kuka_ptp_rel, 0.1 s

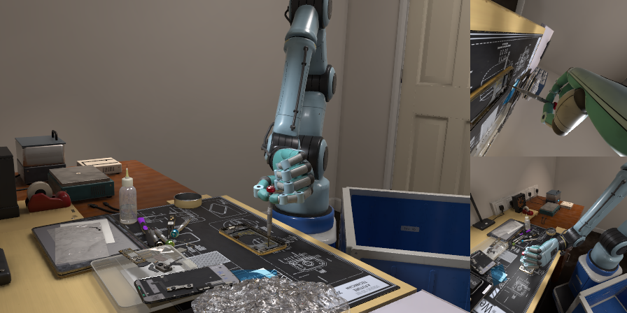R joints -81 -28 50 130 -21 -59 -73, 288 513 110, 47 87 -13, -88 48 5, 0, tips 22 45 127, 23 64 129, 8 53 75, -12 51 67, -26 49 61. Camera 180 1314 361, 21 -96 -21, -98 -21 2

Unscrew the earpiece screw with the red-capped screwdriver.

PTP_REL {A1 3.00, A2 1.18, A3 -0.23, A4 -0.93, A5 -7.29, A6 -2.48, A7 2.32}
